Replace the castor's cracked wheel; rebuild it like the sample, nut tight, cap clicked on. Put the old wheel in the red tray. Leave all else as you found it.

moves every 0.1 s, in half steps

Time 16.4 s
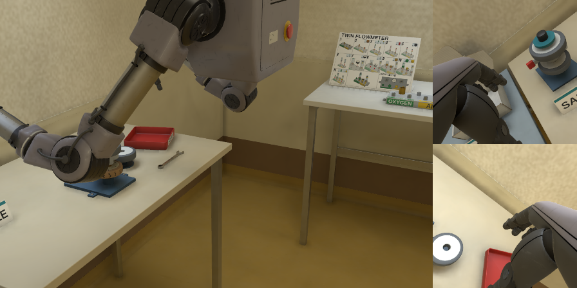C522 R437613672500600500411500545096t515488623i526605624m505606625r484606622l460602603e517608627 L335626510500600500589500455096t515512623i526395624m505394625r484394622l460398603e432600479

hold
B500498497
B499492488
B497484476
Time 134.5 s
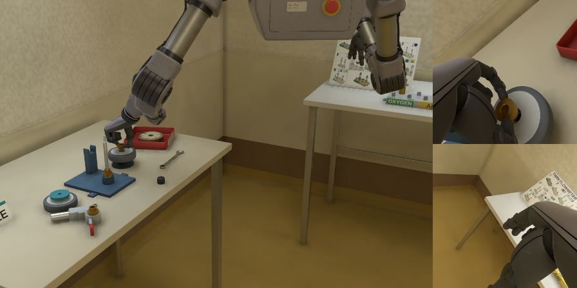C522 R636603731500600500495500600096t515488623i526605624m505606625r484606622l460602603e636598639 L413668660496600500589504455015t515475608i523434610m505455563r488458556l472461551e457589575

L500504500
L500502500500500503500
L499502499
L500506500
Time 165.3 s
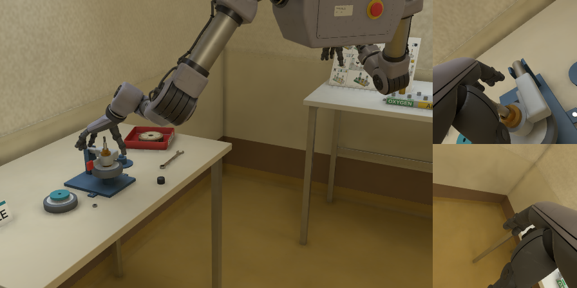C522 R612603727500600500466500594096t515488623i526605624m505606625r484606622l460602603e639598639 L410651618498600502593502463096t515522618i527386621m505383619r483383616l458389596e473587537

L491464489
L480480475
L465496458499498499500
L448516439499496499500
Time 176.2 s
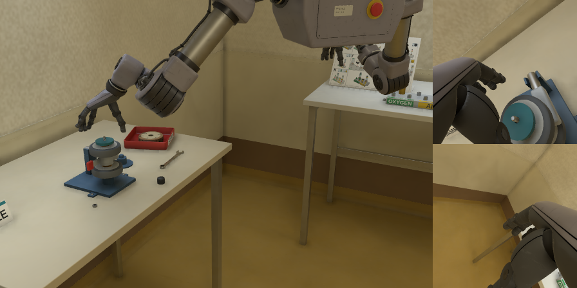C522 R612603727500600500466500594096t515488623i526605624m505606625r484606622l460602603e639598639 L411635619501600492596497471096t515518620i526390623m505395623r484391619l459394601e467583540

Lt500494503i500504502m500561471r505564480l510548503
Lt500494503i500504502m500551456r505564454l513566476
Lt500496502m500525466r502538449l510552455
Lm500507483l503520460
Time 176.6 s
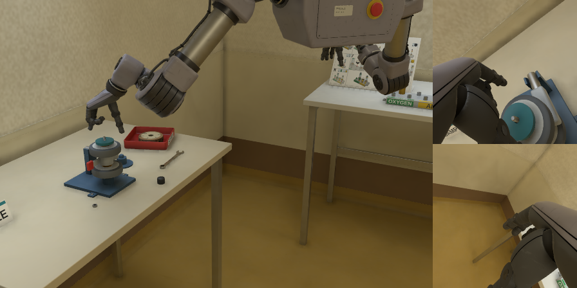C522 R612603727500600500466500594096t515488623i526605624m505606625r484606622l460602603e639598639 L411635619501600492596497471072t516513623i526397625m505455581r489460573l473463573e467583540

Lm500502493l500502479
Lm500501494r500500496
L500500497t500497501i500502501l500500496
L498502490t499494501i499506500r500500499
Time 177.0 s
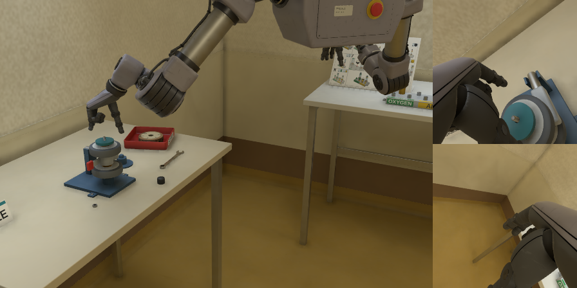C522 R612603727500600500466500594096t515488623i526605624m505606625r484606622l460602603e639598639 L411635619501600492596497471068t516511623i526398626m505456574r489460566l473463561e467583540

L497506483t499491501i499509500
L497510477t499490501i499510500
L497512472501498501500t500490499i499509496
L498514468503498500500t500490494i499510491
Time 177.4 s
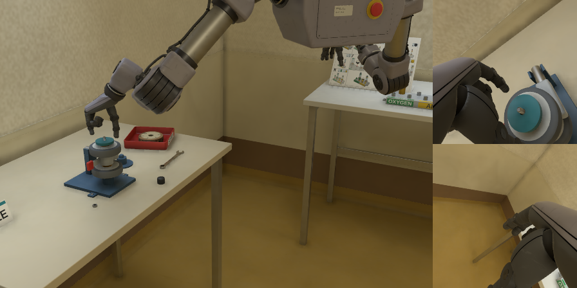C522 R612603727500600500466500594096t515488623i526605624m505606625r484606622l460602603e639598639 L410637614500600493596498472049t515498624i524412624m505456574r489460566l473463560e465580535

L496518463t500489490i499510487
L495522459501498499500t500490487i499509488
L495524456503496500500t500490489i499509493
L495526453503496500500t500490493i499510497
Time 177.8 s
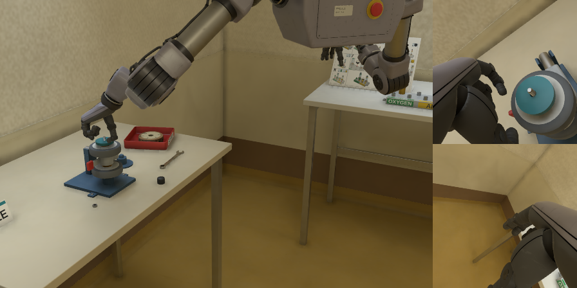C522 R612603727500600500466500594096t515488623i526605624m505606625r484606622l460602603e639598639 L409642606501600494596498474028t515484610i523425610m505456574r489460566l473463560e463573528

L495530453501496501500t500489497i499510499
L493534455501496501500t500493499i499506499
L495536456503496500500i500505500
L495536456503496500500
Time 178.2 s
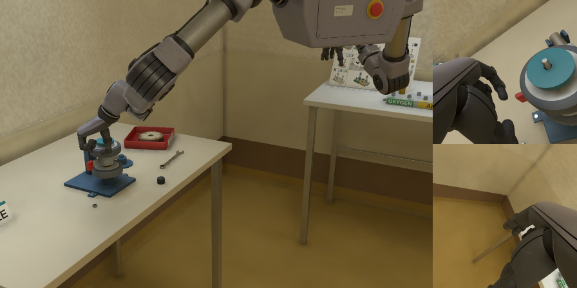C522 R612603727500600500466500594096t515488623i526605624m505606625r484606622l460602603e639598639 L408649596501600496597498476016t515476608i523434610m505456574r489460566l473463560e463569523

L496538458503494500500i500502500
L496542460504494501500t500498500
L496544463
L496546466503496500500t500500499i500502499
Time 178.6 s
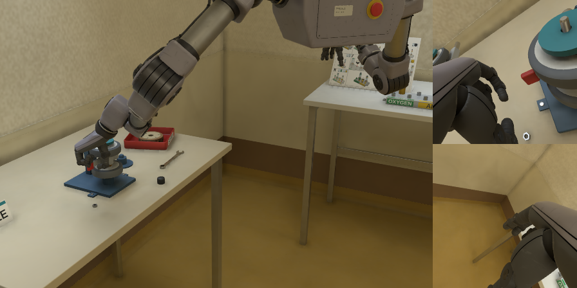C522 R612603727500600500466500594096t515488623i526605624m505606625r484606622l460602603e639598639 L407658588500600498598499479013t515474608i523435610m505456574r489460566l473463560e467571520

L495548470503496500500t501496499i500505498m500500498r500500498l500499498
L497548475503496500500t500498500i500499500m500500501r500500501l500500499
L497548477501496501500t501497500i500502500m500500499r500500499
L498544484t500500501i500497501m500500501r500500501l500500501
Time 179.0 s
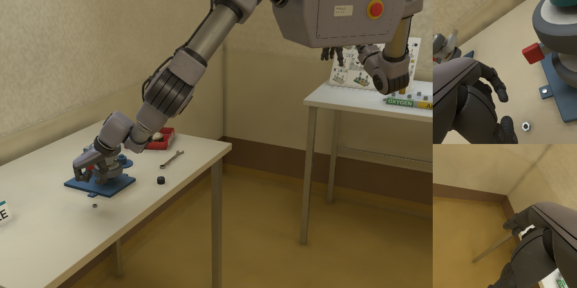C522 R612603727500600500466500594096t515488623i526605624m505606625r484606622l460602603e639598639 L406667583500600499598499482010t516472608i522437609m505456574r489460566l473463559e473578521

L500540489501498501500
L500534492
L500530494
L499526499
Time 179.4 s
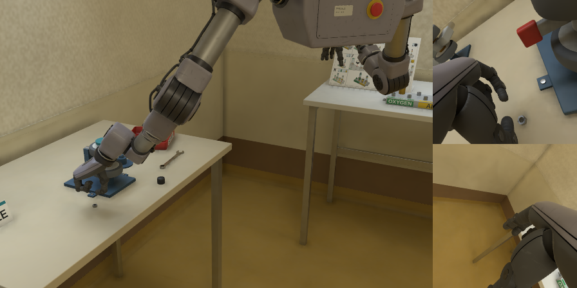C522 R612603727500600500466500594096t515488623i526605624m505606625r484606622l460602603e639598639 L406675582500600500599500483011t516472609i523435609m505456574r489460566l473462560e477583525

L499522499
L499516499
L501512499
hold
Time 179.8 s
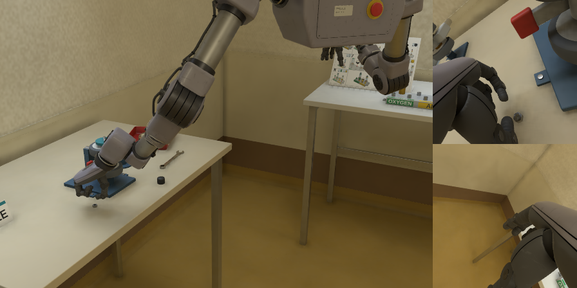C522 R612603727500600500466500594096t515488623i526605624m505606625r484606622l460602603e639598639 L406678581500600500599500483011t516472609i523435609m505456574r489460566l473462560e479586527

L500502500
hold
hold
L503514500500494500500
L506526497500488500500
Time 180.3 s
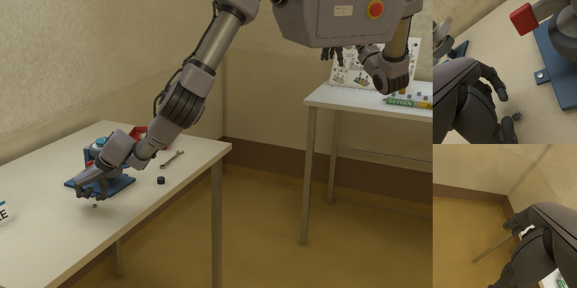C522 R611603727500600500466500594096t515488623i526605624m505606625r484606622l460602603e639598639 L406680581500600500599500485011t516472609i523435609m505456574r489460566l473462560e480587528

L507532498500488500500
L503528500
L500524500
L500520500
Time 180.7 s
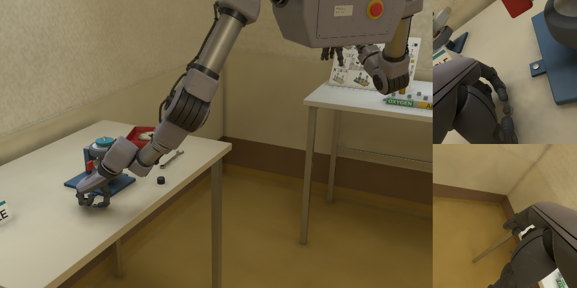C522 R612603727500600500466500594096t515488623i526605624m505606625r484606622l460602603e639598639 L407685581500600500599500489011t516472608i523435609m505456574r489460566l473462560e482591533

hold
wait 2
Lt500496501i500503501
L503504500t500495501i500504501
L503502500
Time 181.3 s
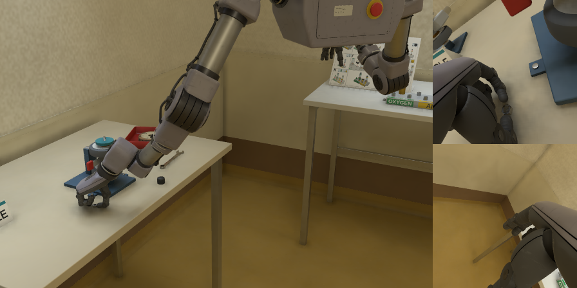C522 R611604727500600500466500594096t515488623i526605624m505606625r484606622l460602603e639598639 L407685581500600500599500489007t516469608i522438609m505456574r489460566l473462560e482591534

Li500505500
Lt500498500i500505500
Li500505500
Lt500502500i500500499
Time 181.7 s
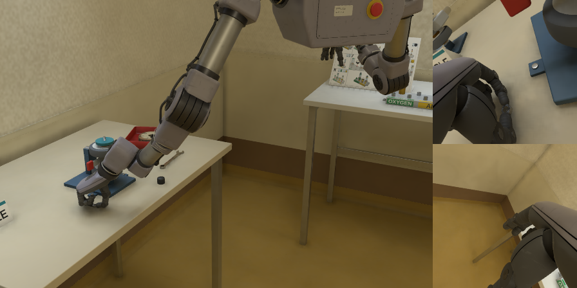C522 R611603727500600500466500594096t515488623i526605624m505606625r484606622l460602603e639598639 L407685581500600500599500489002t516467608i522442610m505456574r489460566l473462560e482591534

Lt500499499i500501499m500500499r500500499l500500499
Lt501498498i500502498m500500497r500500497l500500497
Lt501497499i500504499
Lm500500497r500500497
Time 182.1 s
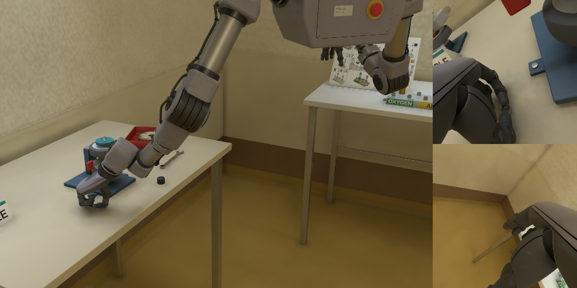C522 R612603727500600500466500594096t515488623i526605624m505606625r484606622l460602603e639598639 L407686581500600500599500489002t516467607i522443608m505456572r489460564l473462557e483592534

Lt500497500m500500497r500500497l500500498
Lm500500497l500500498
Lt500496499m500500497r500500497l500500498
Lm500500497l500500498
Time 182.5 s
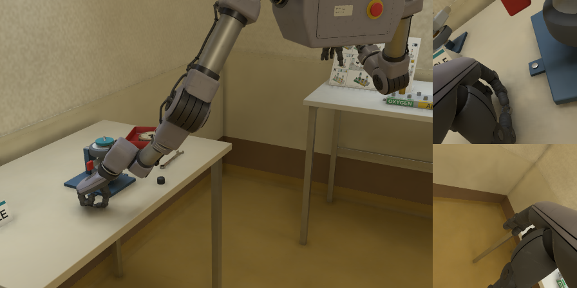C522 R611603727500600500466500594096t515488623i526605624m505606625r484606622l460602603e639598639 L407685581500600500599500489002t516467608i522443609m505456568r489460560l473462555e483591534

L501498499
L501490499i500504499m500500497r500499498l500499498
L500484500
L499482501
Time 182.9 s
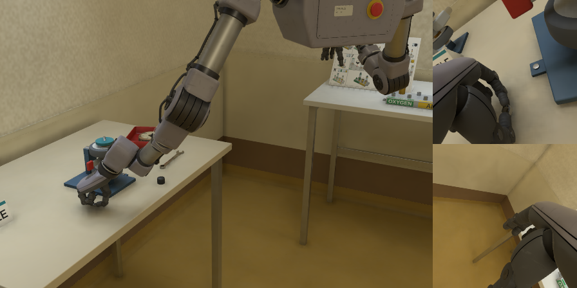C522 R612603727500600500466500594096t515488623i526605624m505606625r484606622l460602603e639598639 L407684581500600500599500490001t515466608i522443610m505456565r488459558l473461553e482591532

L499474501500498500500t501496499m500499499r500498499l500499499
L500462500500494500500
L499446504500484500500
L500432508500474500500
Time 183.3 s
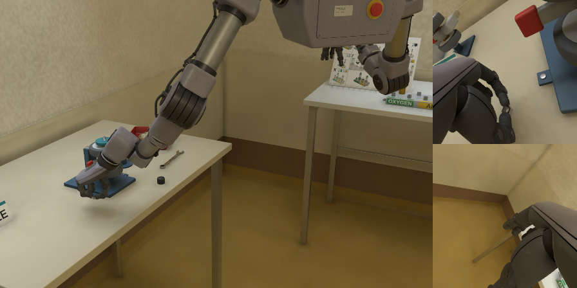C522 R612603727500600500466500594096t515488623i526605624m505606625r484606622l460602603e639598639 L407676581500600500600500495002t515466608i522443610m505455564r488457557l472461552e479586527

L503428517500466500500
L503428520500462500500
L505434524499460499500
L505440527499458499500
